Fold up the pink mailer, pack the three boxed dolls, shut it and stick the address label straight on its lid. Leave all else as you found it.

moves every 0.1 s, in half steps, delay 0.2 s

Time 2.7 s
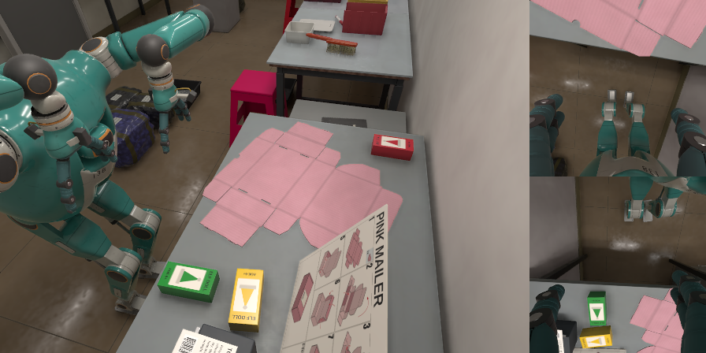C544 R401619374500600500517500599126t500425646i512574647m488574647e349556321 L430636439500600500482500402126t500575645i512426647m488426647e446588511

hold
R500494500e492486507 L500492500
R498478501499500498500e477456523 L498476501499500498500e501500496
R496458501e463426539 L498458501e498492494
R496446501499500498500e458414547 L498446501499500498500e492478495
R498444501499500498500e460416549 L498444501e488468496
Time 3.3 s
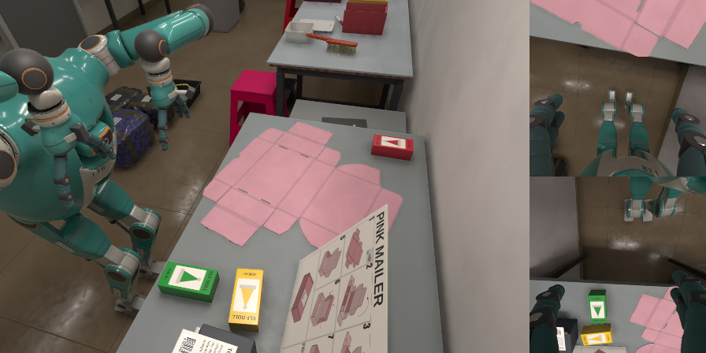C544 R401615374500600499517500599126t500425646i512574647m488574647e347552323 L430633439501600500482500402126t500575645i512426647m488426647e446587511

R500452500499500498500e469424543 L500454500e485466499
R500462500e481432535 L500464500e482466502
R501464497e491440522 L500466500e480466503
R502470499e500448513 L502470499e475470503
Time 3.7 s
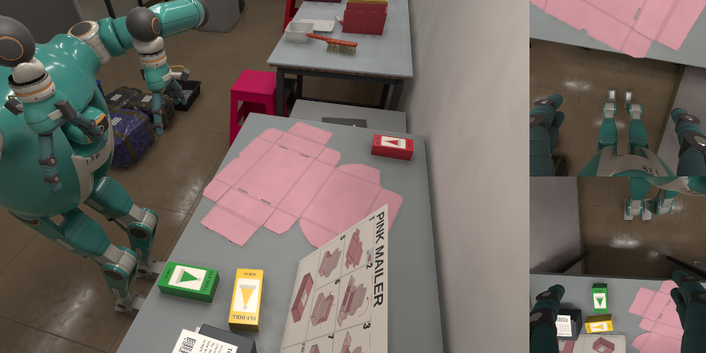C544 R400603374502600499517501599126t500425646i512574647m488574647e338530335 L430620439501600500482500402126t500575645i512426647m488426647e443579510

R504484499501500502500e510454511 L502486499501500502500e475480503
R506502498501500504500e515476507 L503506501501500504500e488502502
R506508498e511496500
Re505506496
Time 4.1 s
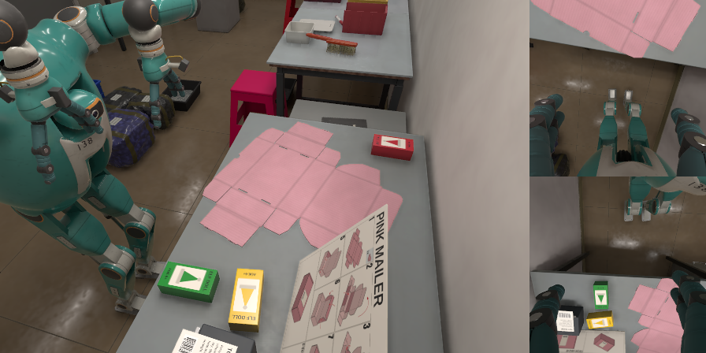C544 R401599374500600500517500599126t500425646i512574647m488574647e339521338 L430616439500600500482500402126t500575645i512426647m488426647e438575511

R498494501
hold
E504504
E521522
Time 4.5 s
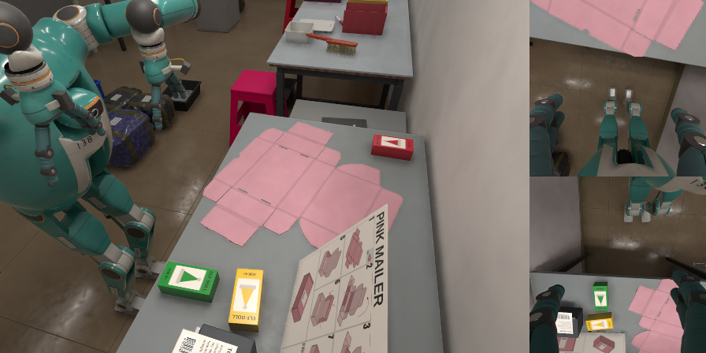C544 R401600374500600500517500599126t500425646i512574647m488574647e339521338 L430617439500600500482500402126t500575645i512426647m488426647e438576511

E545547
E562564
E559561
E539540
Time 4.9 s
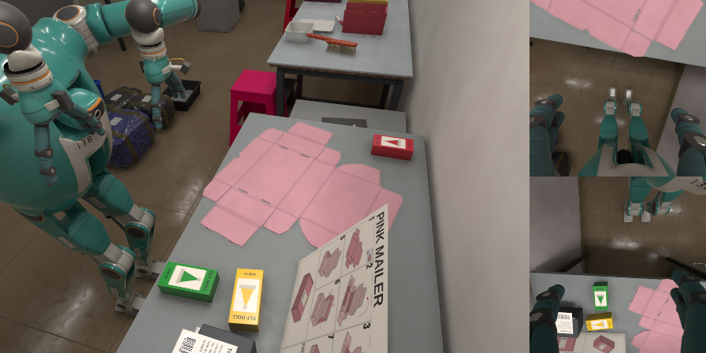C544 R401599374500600500517500599126t500425646i512574647m488574647e339521338 L430617439500600500482500402126t500575645i512426647m488426647e438576511

hold
hold
hold
hold
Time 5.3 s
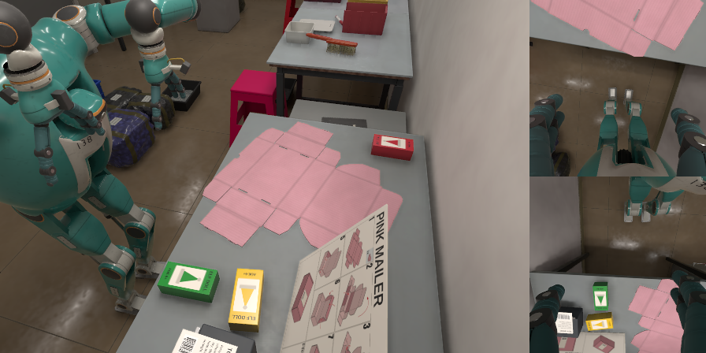C544 R401599374500600500517500599126t500425646i512574647m488574647e339521338 L430617439500600500482500402126t500575645i512426647m488426647e438576511

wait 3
B501503499
B502507498
L502500502 B503512498
B504516497
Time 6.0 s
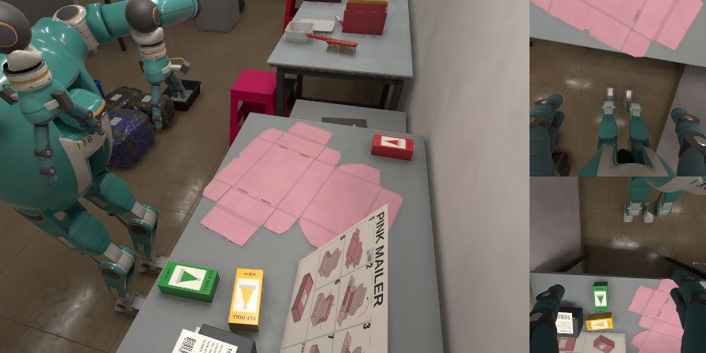C544 R401599374500600500517500598126t500425646i512574647m488574647e339521338 L430617439500600501482501402126t500575645i512426647m488426647e439576511

B506520495
B507524494
B508528494
B508530494
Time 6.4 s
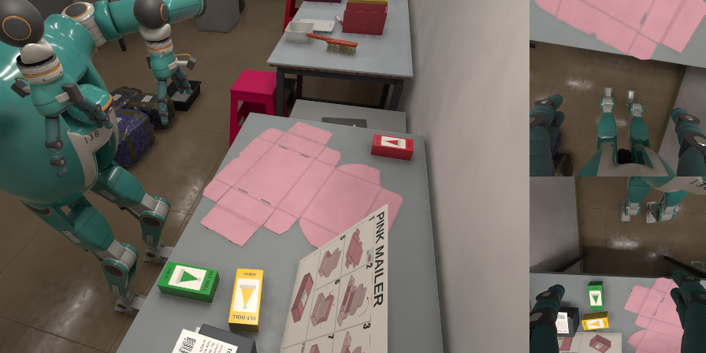C544 R404599380500600500518500598126t500425646i512574647m488574647e341522344 L434617445500600501481500402126t500575645i512426647m488426647e442576516

B509532493
B509535492
B510536492
B510537492
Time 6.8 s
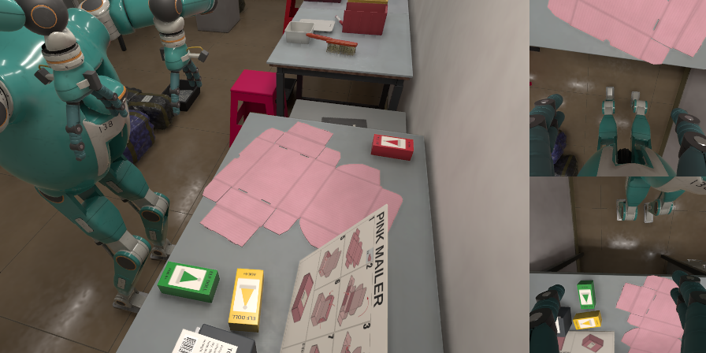C544 R409599392500600500520500598126t500425646i512574647m488574647e345522356 L440617456500600500479500402126t500575645i512426647m488426647e450576526

B511537492
B511537491
B510537491
B510536492
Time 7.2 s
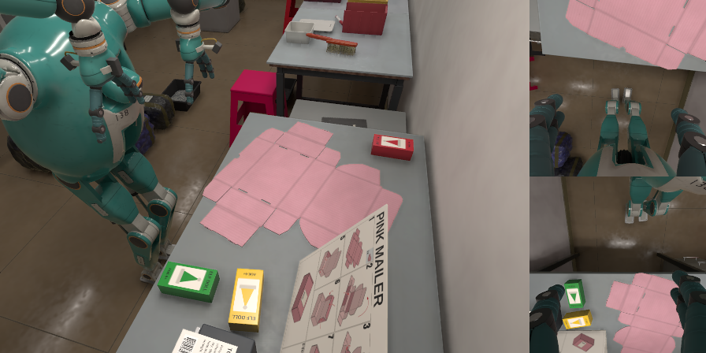C544 R415599405500600500523500597126t500425646i512574647m488574647e350522371 L448617469500600500476500403126t500575645i512426647m488426647e459576539

B509534493
B509531493
B508529493
B507526494
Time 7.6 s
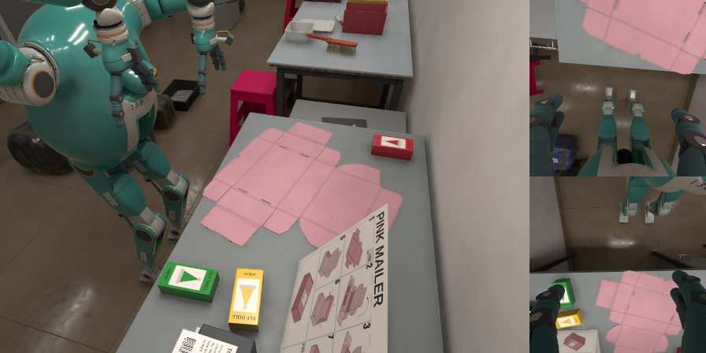C544 R421599418500600500525500597126t500425646i512574647m488574647e355521385 L455617481500600500474500403126t500575645i512426647m488426647e468576550

B506523495
B505519496
B504515497
B503510498
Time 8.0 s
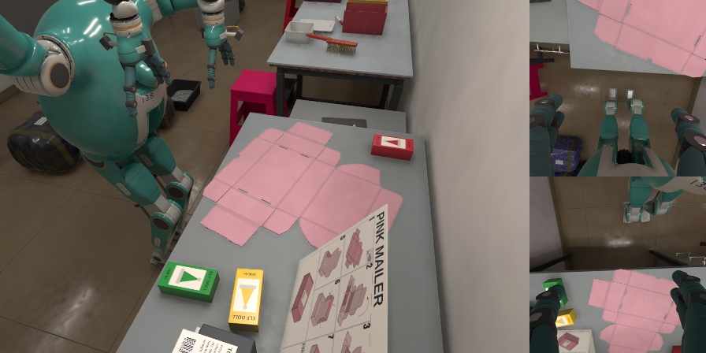C544 R426599427500600500527500596126t500425646i512574647m488574647e360521396 L461617489500600500472500404126t500575645i512426647m488426647e476576559

B502505499
hold
hold
hold
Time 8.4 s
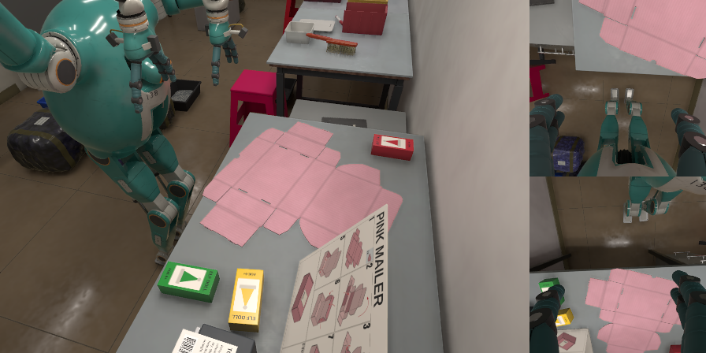C544 R427599430500600500527500596126t500425646i512574647m488574647e362521400 L463617492500600500472500404126t500575645i512426647m488426647e479576562

hold
hold
R500500502500468500500t500506500i500494500m500494500e512526463 L546520486493506493500t500493500i500507500m500507500e498490513
R500500500500436500500t500512500i500488500m500488500e525552433 L591540472485512484500t500488500i500512500m500512500e499502518
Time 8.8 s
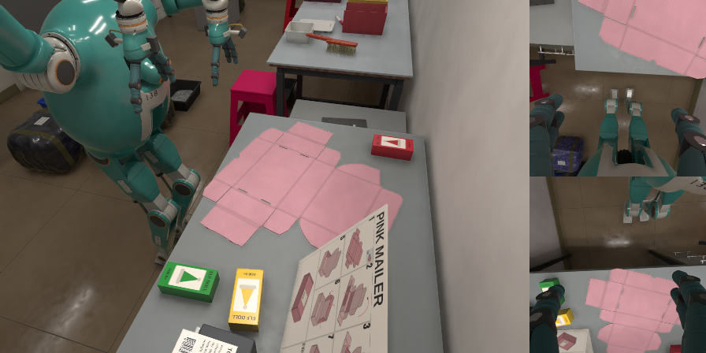C544 R427599430500600500527500596126t500425646i512574647m488574647e362521400 L463617492500600500472500404126t500575645i512426647m488426647e479576562

R501502496500426502500t500511500i500489500m500489500e522550441 L610548469482514481500t500489500i500511500m500511500e501524516
R502500498500426500500t500509499i500490499m500490499 L610548469482514481500t500491500i500511500m500511500
R498500502500426500500t500507500i500489500m500489500 L609548471482514481500t500493500i500511500m500511500
R498500502500424500500t500506500i500489500m500489500 L607548471482514481500t500494500i500511500m500511500
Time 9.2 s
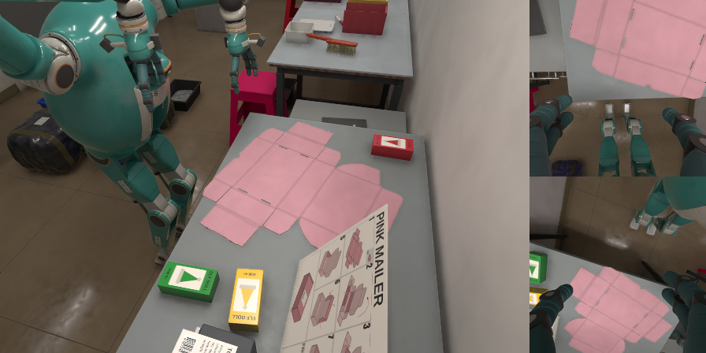C544 R427599429499600500483500599108t500437646i512562647m488562647e365529390 L481625485509599490464494407108t500563646i512438647m488438647e479577565

R500500500500424500500t500506500i500488500m500488500 L608548469482512481500t500494500i500511500m500511500
R500500500500426500500t500507500i500489500m500489500 L610550467482512481500t500494500i500511500m500511500
R500500500500426500500t500507500i500489500m500489500e508514488 L608550467482514479500t500493500i500511500m500511500
R500500500500426500500t500508500i500488500m500488500 L606548470482514479500t500492500i500511500m500511500
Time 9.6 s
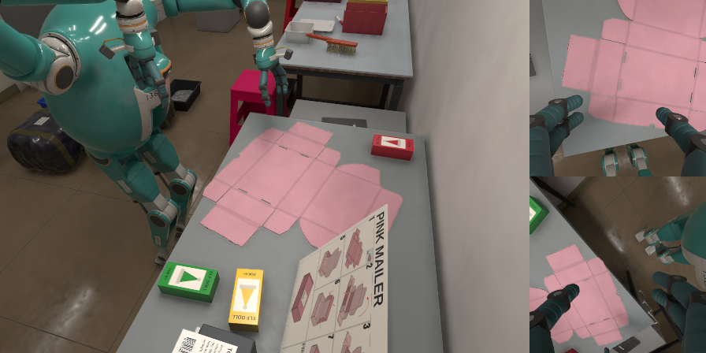C544 R427599430500600500433500574086t500445646i512548647m488548647e366532388 L505635478520595476454488412087t500555646i512451647m488451647e479585566

R500500500500426500500t500509500i500488500m500488500 L606548470482514481500t500491500i500512500m500512500
R500500500498424500500t500509500i500495500m500495500 L608548467482514481500t500491500i500506500m500506500
R500500500500424500500t500509500i500495500m500495500 L608550467482514481500t500491500i500505500m500505500
R500500500500430500500t500510500 L600546471484512480500t500491500i500504500m500504500
